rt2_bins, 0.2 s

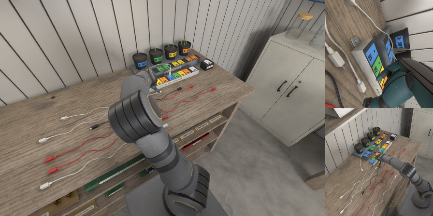R 541 -158 54, -7 -49 -87, 99 -14 0, 26, tips 13 12 104, 13 65 105, 6 37 62. Base. Head -30 49. Camera 7 119 571, 57 -34 -75, -51 -86 0

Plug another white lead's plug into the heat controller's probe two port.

0 128 128 128 128 128 128 173 128 128 128 128 128 128 128 128 128 128 128 128 128 128
